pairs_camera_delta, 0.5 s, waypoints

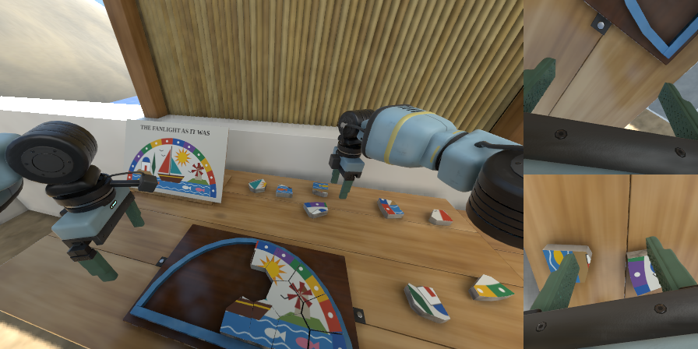R 251 41 570, 0 84 55, -3 55 -84, 72. L -277 142 354, 0 84 55, 16 54 -83, 110. Base. Camera 424, 0 -84 -55

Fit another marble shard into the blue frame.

R: position x=+0 y=+0 z=+0 rotation rx=+0.1 ry=+0.0 rz=-0.1 | L: position x=+0 y=+0 z=+0 | base forward=+16 left=+28 turn_left=+5.5
